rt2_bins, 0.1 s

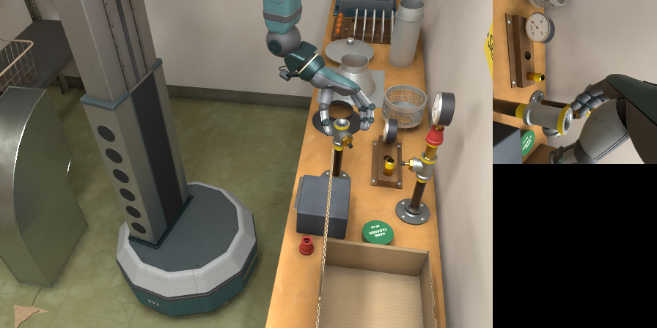R 606 -115 191, 37 -58 -72, 84 54 0, 64, tips 15 7 124, 21 86 125, 4 87 126. Base. Camera 757 -920 862, -32 64 -70, 91 40 -5

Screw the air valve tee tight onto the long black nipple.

0 139 127 130 149 135 110 83 128 128 128 128 128 128 128 128 128 128 128 128
